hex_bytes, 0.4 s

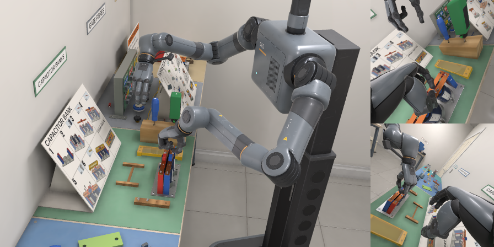R -109 812 1492, -4 98 -21, -18 -21 -96, 59, tips 17 9 124, 27 84 125, 6 84 125, -13 40 66. L 8 940 1333, 4 100 1, 83 -3 -56, 0, tips 17 -35 107, 25 -55 109, 6 -44 72, -13 -40 65. Base. Camera 1056, 3 52 85, 100 -6 0

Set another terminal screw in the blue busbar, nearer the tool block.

80080080080080080062D8008008008008008008008008008008008008357AF8397FA80E801FFF800800800800800800800800800800800800800800800
